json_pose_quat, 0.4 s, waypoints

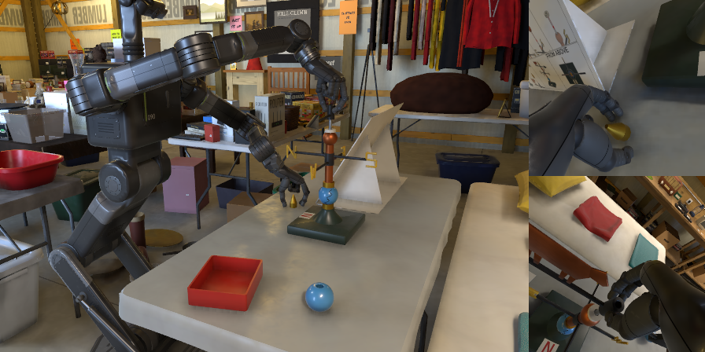R 609 66 365, 0 0 -100, 99 -13 0, 14, tips 15 33 124, 24 61 125, 7 62 124, -10 40 61, -21 40 55. L 457 206 17, 0 0 -100, -83 -56 0, 46, tips 15 -16 124, 24 -77 125, 6 -77 125, -10 -41 63, -22 -40 58. Base. Camera 870 -1120 510, -35 90 -27, 93 36 -1
{"right": {"position": [0.609, 0.066, 0.365], "rotation": [0.001, -0.750, -0.661, 0.001], "gripper": 0.014, "thumb": [0.015, 0.033, 0.124], "index": [0.024, 0.061, 0.125], "middle": [0.007, 0.062, 0.124], "ring": [-0.010, 0.040, 0.061], "little": [-0.021, 0.040, 0.055]}, "left": {"position": [0.457, 0.206, 0.017], "rotation": [0.000, -0.884, 0.467, -0.001], "gripper": 0.046, "thumb": [0.015, -0.016, 0.124], "index": [0.024, -0.077, 0.125], "middle": [0.006, -0.077, 0.125], "ring": [-0.010, -0.041, 0.063], "little": [-0.022, -0.040, 0.058]}, "base": [0.000, 0.000, 0.000]}

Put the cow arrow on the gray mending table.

{"right": {"position": [0.605, 0.062, 0.416], "rotation": [0.000, -0.748, -0.664, 0.000], "gripper": 0.000, "thumb": [0.017, 0.051, 0.117], "index": [0.022, 0.053, 0.122], "middle": [0.006, 0.054, 0.121], "ring": [-0.010, 0.040, 0.058], "little": [-0.021, 0.041, 0.053]}, "left": {"position": [0.457, 0.207, 0.017], "middle": [0.007, -0.078, 0.125], "ring": [-0.010, -0.041, 0.065], "little": [-0.021, -0.039, 0.059]}, "base": [0.000, 0.000, 0.001]}
